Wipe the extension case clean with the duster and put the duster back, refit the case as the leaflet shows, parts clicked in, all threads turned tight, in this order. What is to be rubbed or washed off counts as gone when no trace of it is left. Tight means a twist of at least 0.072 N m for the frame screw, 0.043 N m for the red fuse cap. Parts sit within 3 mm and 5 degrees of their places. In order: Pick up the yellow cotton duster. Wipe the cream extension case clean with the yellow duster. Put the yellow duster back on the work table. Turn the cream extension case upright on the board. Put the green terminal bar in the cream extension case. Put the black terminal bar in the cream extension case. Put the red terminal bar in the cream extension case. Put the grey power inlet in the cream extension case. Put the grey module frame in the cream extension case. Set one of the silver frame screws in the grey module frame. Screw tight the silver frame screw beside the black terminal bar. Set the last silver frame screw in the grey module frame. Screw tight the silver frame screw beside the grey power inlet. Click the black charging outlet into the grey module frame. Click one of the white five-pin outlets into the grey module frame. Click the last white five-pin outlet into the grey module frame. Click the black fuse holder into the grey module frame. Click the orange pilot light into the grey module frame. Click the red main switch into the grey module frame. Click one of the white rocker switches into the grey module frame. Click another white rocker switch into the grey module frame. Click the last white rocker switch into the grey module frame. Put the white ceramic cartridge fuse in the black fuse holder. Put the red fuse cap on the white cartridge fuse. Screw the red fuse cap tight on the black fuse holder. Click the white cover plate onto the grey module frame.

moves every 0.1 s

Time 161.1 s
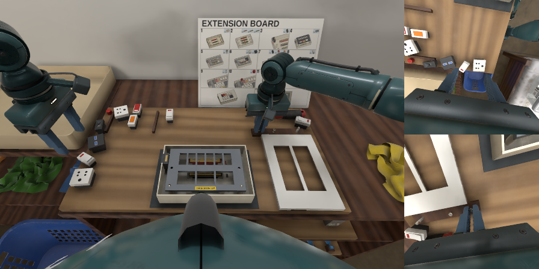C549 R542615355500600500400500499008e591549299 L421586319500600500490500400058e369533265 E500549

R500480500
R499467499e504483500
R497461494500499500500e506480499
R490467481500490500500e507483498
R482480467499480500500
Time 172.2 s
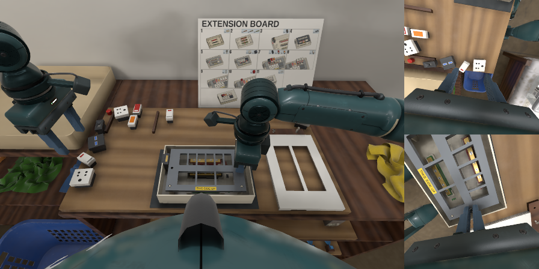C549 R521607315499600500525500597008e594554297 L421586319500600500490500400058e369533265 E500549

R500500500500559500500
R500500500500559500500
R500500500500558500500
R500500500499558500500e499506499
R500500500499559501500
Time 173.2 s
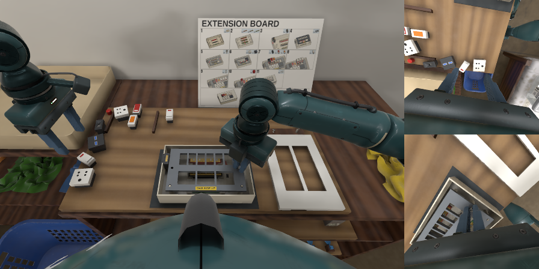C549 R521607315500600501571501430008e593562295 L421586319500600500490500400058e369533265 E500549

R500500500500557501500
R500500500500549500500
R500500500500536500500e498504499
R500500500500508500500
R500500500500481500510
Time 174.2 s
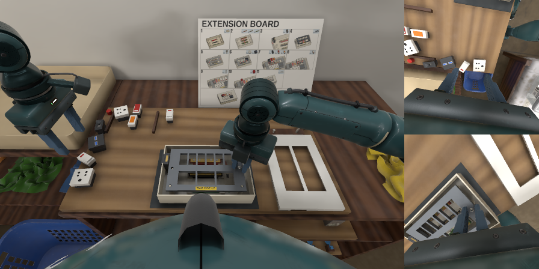C549 R521608315499600500593501464016e593562295 L421586319500600500490500400058e369533265 E500549

R500500500500441500500
R500500500500441500500
R500500500500442500500
R500500500501442500500
R500500500501442500500
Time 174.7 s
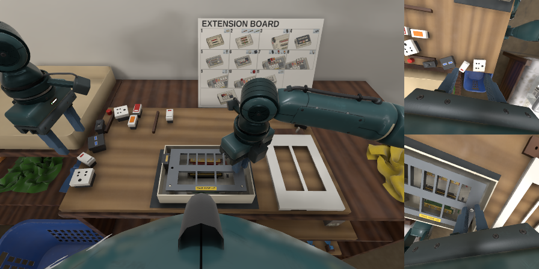C549 R521608315499600500578501563016e594557296 L421586319500600500490500400058e369533265 E500549

R500500499501441499500
R500500500500441499500
R500500500500441500500e499489503
R500500500500442500500
R500499500501442500500
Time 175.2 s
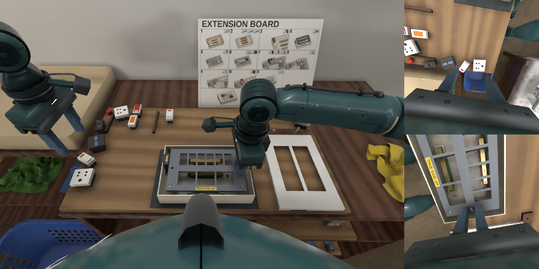C549 R521608315499600500484500599016e594553297 L421586319500600500490500400058e369533265 E500549

R500500500500442500500
R500500500500441500500
R500500500500441500500
R500500500501442500500
R500500500501442500500
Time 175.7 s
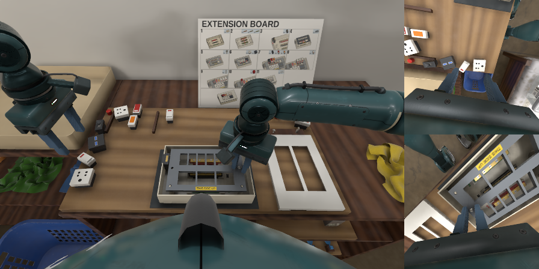C549 R521608315499600500407499536016e594550298 L421586319500600500490500400058e369533265 E500549

R500500500501442500500e499491502
R500500500500441500500
R500500500500441500500
R500500500500443500500
R500500500501451500500
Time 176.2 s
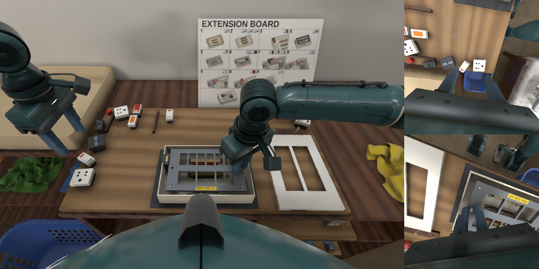C549 R521608315499600500421499438016e594547298 L421586319500600500490500400058e369533265 E500549

R500500500501462500500
R500500500500478500500
hold
hold
hold
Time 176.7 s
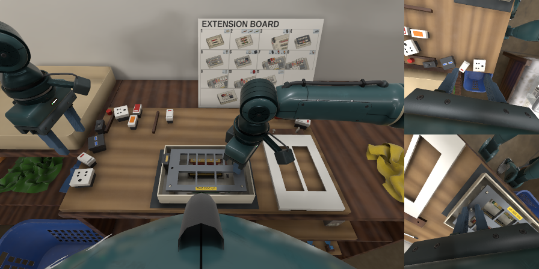C549 R521608315499600500441500419016e594546299 L421586319500600500490500400058e369533265 E500549

R500500500500514500484
R500500500500530500500
R500500499500544500500e500501500
R500500499499553500500
R500500500499557500500
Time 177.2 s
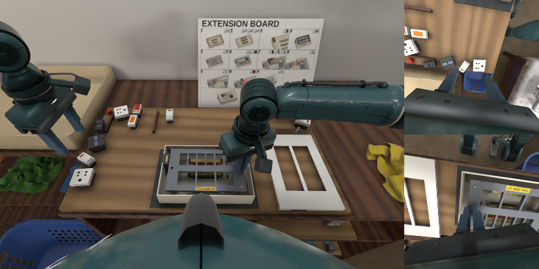C549 R521607315499600500403499474008e594546298 L421586319500600500490500400058e369533265 E500549

R500500500499559500500
R500500500500559500500
R500500500500558500500e500504499
R500500500500558500500
R500500500500559500500
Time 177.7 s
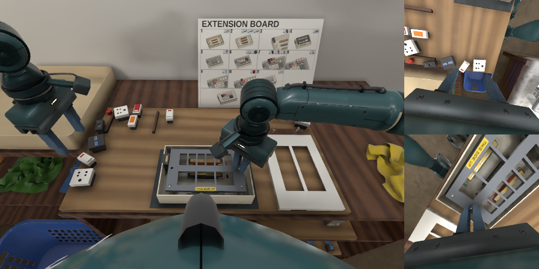C549 R521608315499600500429499571008e594550298 L421586319500600500490500400058e369533265 E500549

R500500500500559500500
R499500500499558500500
R499500500499558500500e501504499
R499500500500558500500
R500500500500558500500
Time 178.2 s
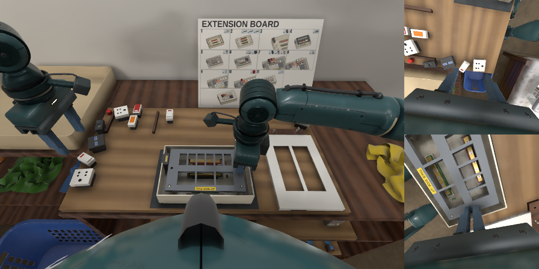C549 R521608315500600500526500597008e594553297 L421586319500600500490500400058e369533265 E500549

R500500501500558501500
R500500500500559501500
R500500500499559500500e501507498
R500500500499558500500
R500500500499558500500
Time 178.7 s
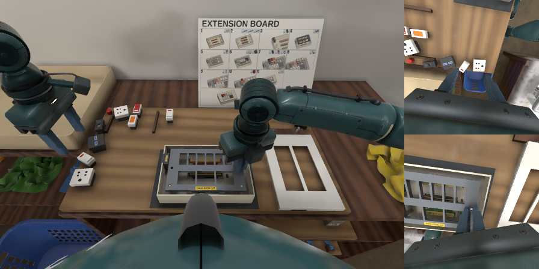C549 R521608315499600500597501526008e594557296 L421586319500600500490500400058e369533265 E500549

R500500500500559500500
R500500500500559500500e499507498
R500500500500558500500
R500500500500558500500
R500500500500558500500
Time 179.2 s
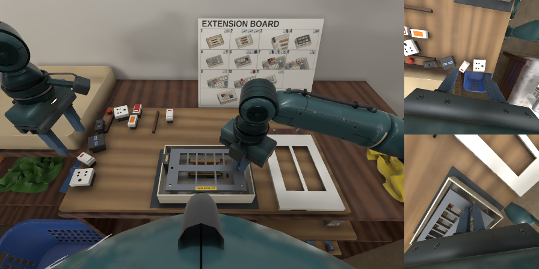C549 R520608315500600500571501429008e593562295 L421586319500600500490500400058e369533265 E500549

R500500500500557500500e499508497
R500500500500549500500
R501500500500536501500
R501500500500508501500
R500500500500480500510
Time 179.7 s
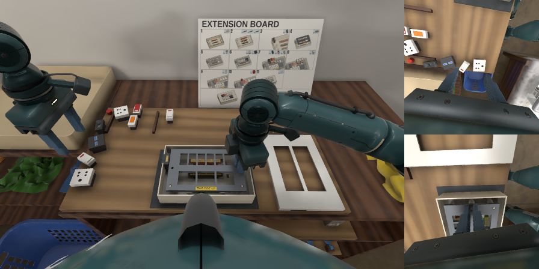C549 R521608315499600501525501403008e592566293 L421586319500600500490500400058e369533265 E500549

R500500500500459499508
R500500500500447500500
R500500500500442500500e503488504
R500500500500442500500
R500500500500442500500
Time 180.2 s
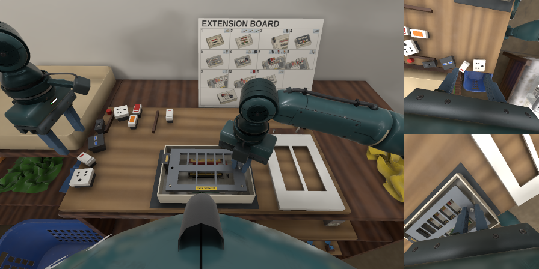C549 R521608315499600500593501464016e593561295 L421586319500600500490500400058e369533265 E500549

R500500499500442500500
R500500500501441500500
R500500500501441500500e501489503
R500500500500442500500
R500500500500442500500
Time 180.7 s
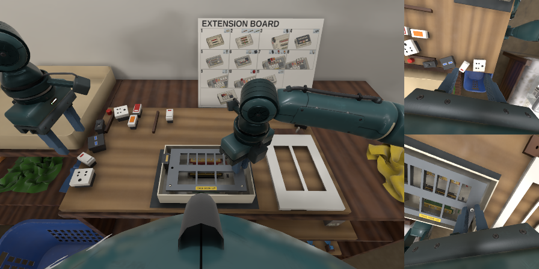C549 R521608315499600500578501563016e594556296 L421586319500600500490500400058e369533265 E500549

R500500500500442500500
R500500500500441500500
R500500500501441500500
R500500500501442500500e501490502
R500500500501442500500
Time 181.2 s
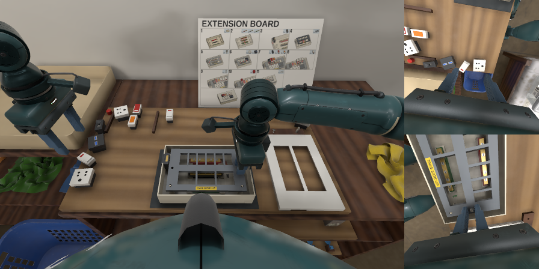C549 R520608315499600500485500599016e594553297 L421586319500600500490500400058e369533265 E500549

R500500500500442500500
R500500500500441500500
R500500500500441500500
R500500500501441500500
R500499500501442500500
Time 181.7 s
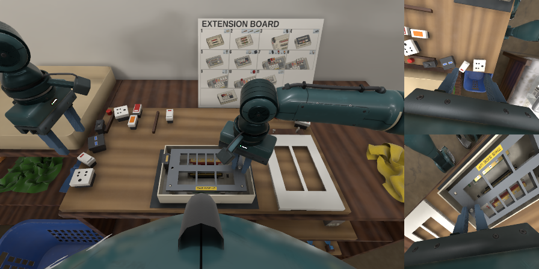C549 R521608315499600500406499535016e594550298 L421586319500600500490500400058e369533265 E500549

R500500500501442500500e500490502
R500500500500442500500
R500500500500442500500
R500500500500443500500
R500500500501451500500
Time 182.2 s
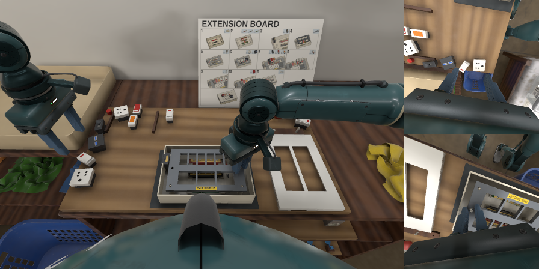C549 R521608315499600500421499439016e594546299 L421586319500600500490500400058e369533265 E500549

R500500500501462500500
R500500500500478500500
hold
R500500500500499500500
hold
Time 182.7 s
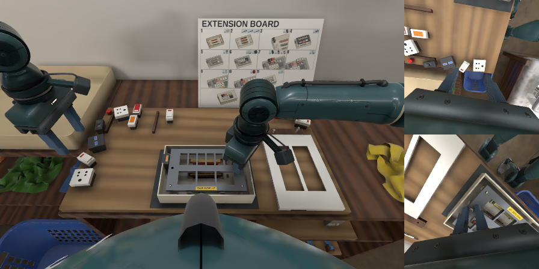C549 R521608315499600500440500420016e594545299 L421586319500600500490500400058e369533265 E500549

R500500500500502500484
R500499501500514500500
R500499501500528501500
R500499500500543501500
R500499499500552500500e499502500
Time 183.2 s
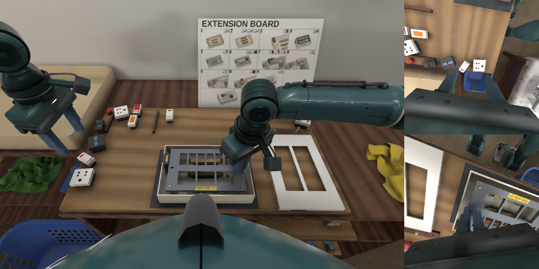C549 R521608315499600501411499455008e594547298 L421586319500600500490500400058e369533265 E500549

R500499500499557500500
R499499500499558500500
R500499500499559500500
R500500500500559500500
R500500500500558500500e500504499
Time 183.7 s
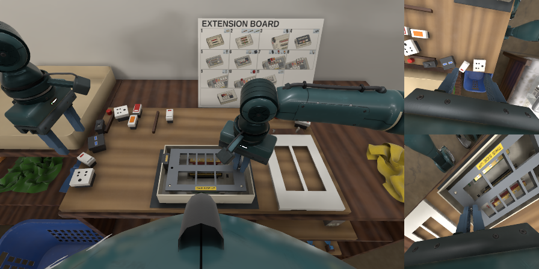C549 R521608315499600501416499554008e594550298 L421586319500600500490500400058e369533265 E500549

R500500500500558500500
R500499500499558500500
R500499500499559501500
R500499500499559501500e499504499
R500500500500559500500
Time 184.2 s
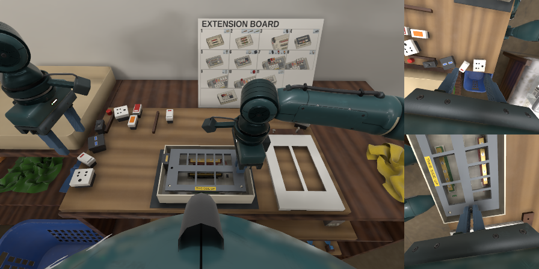C549 R521608315499600500505500600008e594553297 L421586319500600500490500400058e369533265 E500549

R500499500500558500500
R499499500500558500500
R500499500499558501500
R500500500500559501500
R500500500500559500500e501506498
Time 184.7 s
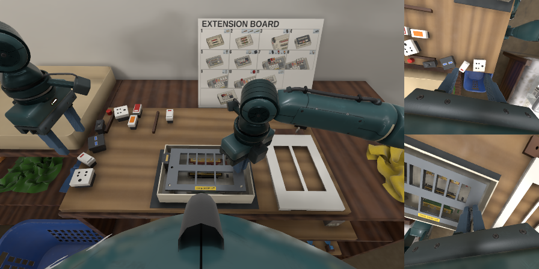C549 R521608315499600501589500546008e594557296 L421586319500600500490500400058e369533265 E500549

R500499500500559500500
R500499500499558501500
R499500500500558501500
R499500500500559500500e499507498
R499500500500559500500
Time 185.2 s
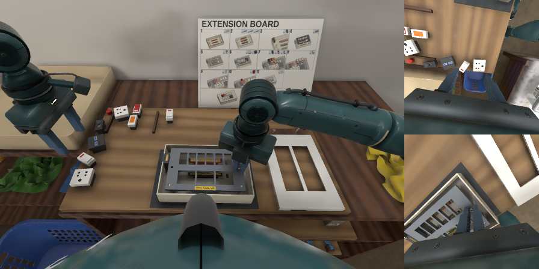C549 R520608315500600500584501446008e593561295 L421586319500600500490500400058e369534265 E500549

R500500500500559501500
R500500500500557501500
R500500500500549501500
R500500500500536500500e499504499
R500500500500508500500
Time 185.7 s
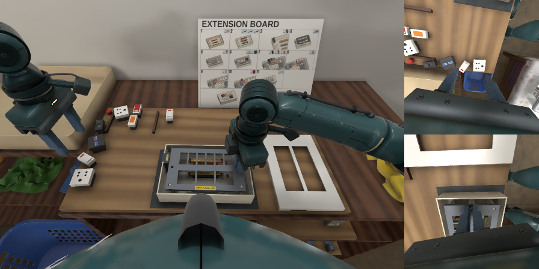C549 R521608315499600500518500402008e592565293 L421586319500600500490500400058e369533265 E500549

R500500500500480500510
R500500500500458500508
R500500500501447500500
R500500500501443500500
R500500500500442500500
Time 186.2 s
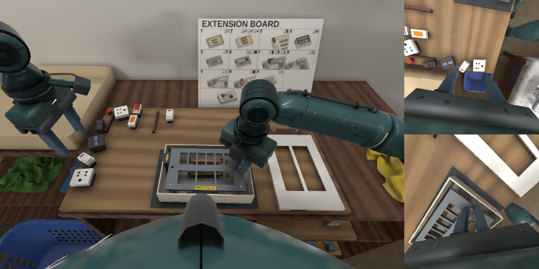C549 R521608315499600501584501446016e593562294 L421586319500600500490500400058e369533265 E500549

R500500500500442500500e502489503
R500500500500442500500
R500500500500441500500
R500500500501441500500
R500500500501441500500
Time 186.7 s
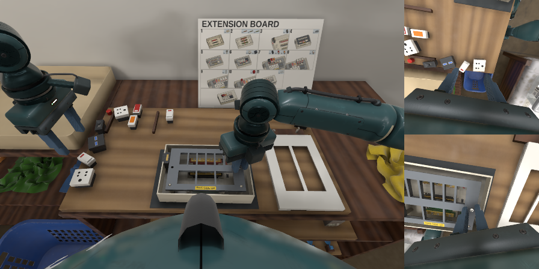C549 R520608315499600501589501546016e594558296 L421586319500600500490500400058e369533265 E500549

R500500500500442500500
R500500500500442499500e500488504
R500500500501442500500
R500500500501441500500
R500500500500441500500
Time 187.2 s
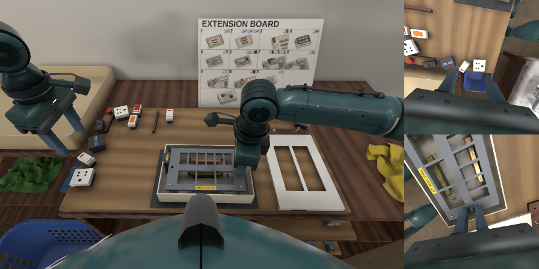C549 R521608315499600500504500600016e594553297 L421586319500600500490500400058e369533265 E500549

R500500500500442500500
R500500500501442500500
R500500500501442500500
R500500500501442500500
R500500500501441500500e500490502
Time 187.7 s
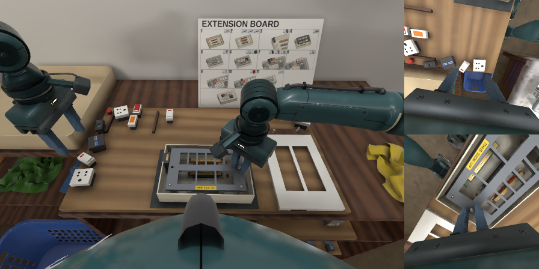C549 R520608315499600500416499554016e594550298 L421586319500600500490500400058e369533265 E500549

R500500500501441500500
R500500500500442500500
R500500500500442500500
R500500500501441500500
R500500500501443500500
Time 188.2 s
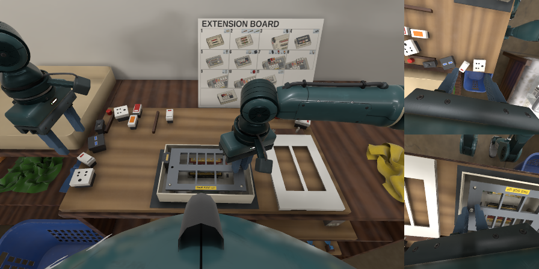C549 R521608315499600500411499454016e594547298 L421586319500600500490500400058e369533265 E500549

R500500500501451500500
R500500500500462500500
R500500500500478500500
hold
hold
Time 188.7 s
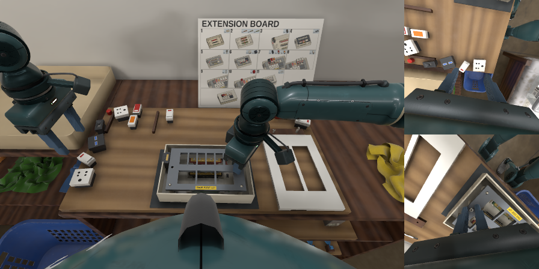C549 R521608315499600500441499419016e594546298 L421586319500600500490500400058e369533265 E500549

hold
R500500500500514500484
R500500500500529499500e499499501
R500500500500543499500
R500500500499552500500
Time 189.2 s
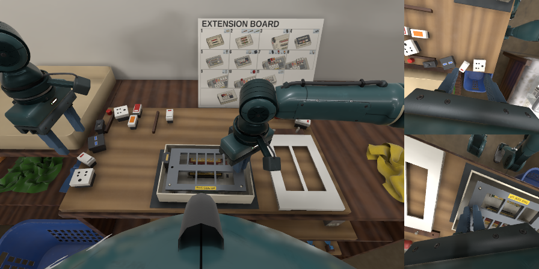C549 R521608315500600500411500454008e594546299 L421586319500600500490500400058e369533265 E500549

R500500500500557501500
R500500500500559500500
R500500500500559500500e501504499
R500500500499559500500
R500500500499558500500
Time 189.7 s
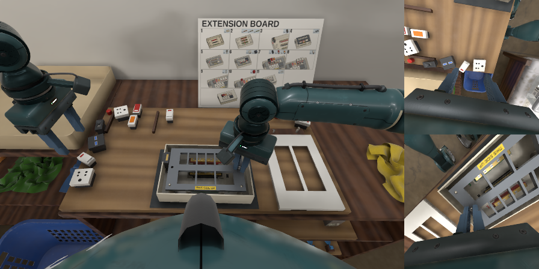C549 R521608315499600500416499554008e594549298 L421586319500600500490500400058e369533265 E500549

R500500500500558500500
R500500500500558500500e500505499
R500500500500558500500
R500500500500558501500
R499500500500559501500
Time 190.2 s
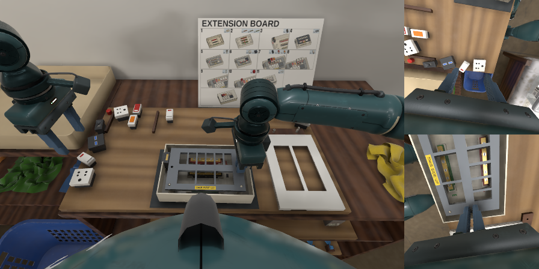C549 R521608315499600501504500600008e594552297 L421586319500600500490500400058e369533265 E500549

R499500500500559500500e499506499
R500500500499557500500
R500500500499549501500
R500500500500538500500
R500500500500522500500
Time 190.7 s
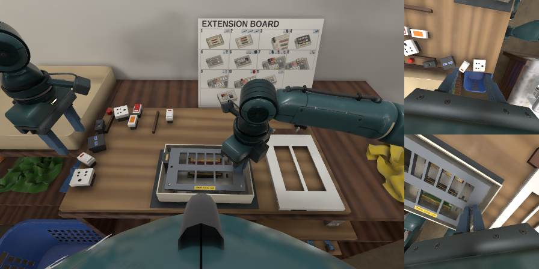C549 R521608315500600500578500563008e594556296 L421586319500600500490500400058e369533265 E500549

hold
hold
hold
R500500500500509500500
R500500500500518500500
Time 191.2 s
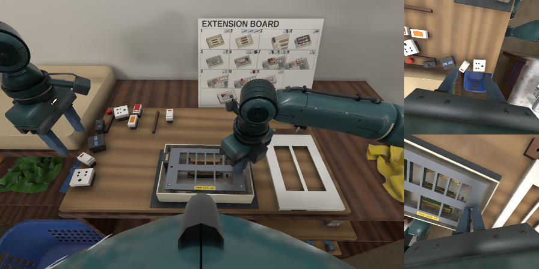C549 R521608315500600500584500554008e594556296 L421586319500600500490500400058e369533265 E500549

R500500500500523500500
R500500500500522500500e500500500
R500500500500517500500
R500500500500511501500
R500500500500508501500
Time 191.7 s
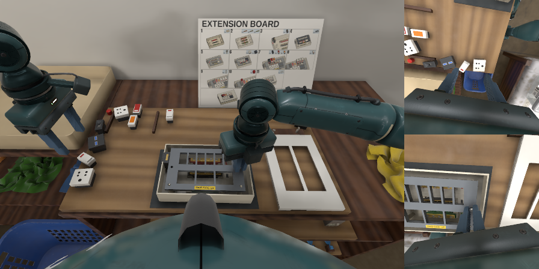C549 R521608315499600500596501526008e594557296 L421586319500600500490500400058e369533265 E500549

R500500500500507500500
R500500500500507500500
R500500500500508500500
R500500500500508500500
R500500500500508500500
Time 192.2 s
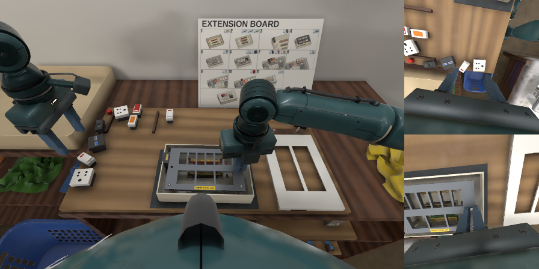C549 R520608315500600500599500513008e593558296 L421586319500600500490500400058e369533265 E500549

R500500501500507500500
R500500501500507500500
R500500500500508500500
R500500500500509500500
R500500500500514500500
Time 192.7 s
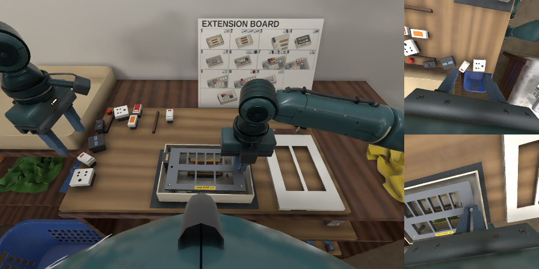C549 R521608315500600500600500498008e593559296 L421586319500600500490500400058e369533265 E500549

R500500500500518500500
R500500500500516500500
R500500500500498500500
hold
hold
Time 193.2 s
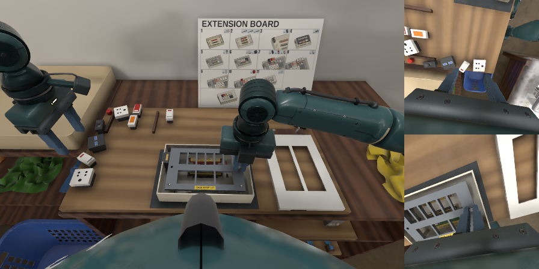C549 R520608315500600500599500489008e593559295 L421586319500600500490500400058e369533265 E500549

hold
hold
R500500500500507500500
R500500500500515500500
R500500500500518500500
R500500500500517500500
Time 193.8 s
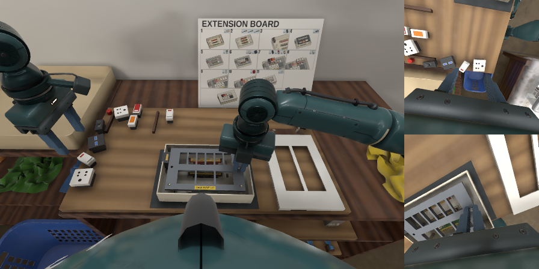C549 R520608315500600500596500473008e593560295 L421586319500600500490500400058e369533265 E500549

R500500500500511500500
R500500500500505500500
hold
hold
R500500500500500500510
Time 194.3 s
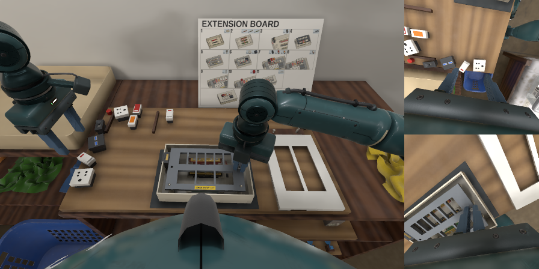C549 R520608315500600500593500463007e593561295 L421586319500600500490500400058e369533265 E500549

R500500500500500500507
hold
hold
R500499500
R502491501
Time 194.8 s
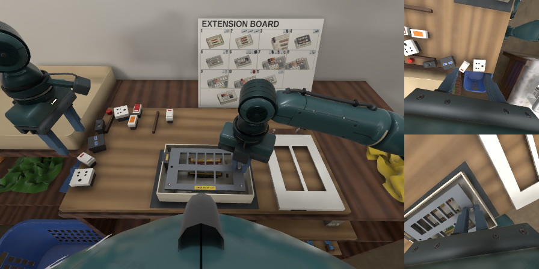C549 R520608315500600500593500463014e593561295 L421586319500600500490500400058e369533265 E500549

R503483503500498500508
R505483506500489500500
R506489508500478500500
R508494510500472500500
R509497511500469500500
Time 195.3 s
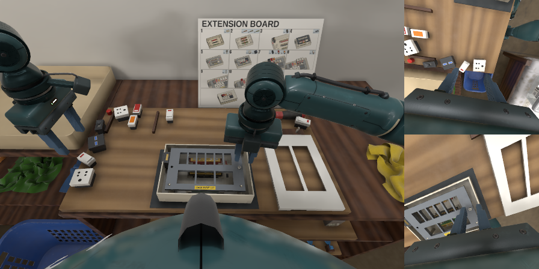C549 R523601318500600500599500489022e594557296 L421586319500600500490500400058e369533265 E500549

R510499512500469500500
R511500512500468500500e505491499
R511500513500468500500
R511500513500468500500
R510501512500469500500
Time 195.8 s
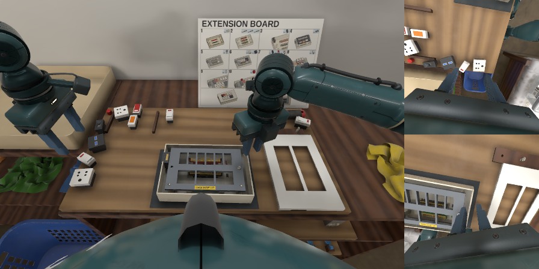C549 R529601324499600500590501544022e598553295 L421586319500600500490500400058e369533265 E500549

R510500512500469500500
R510500513500468499500
R511500513500468499500
R511500512500468500500
R511500512500469500500
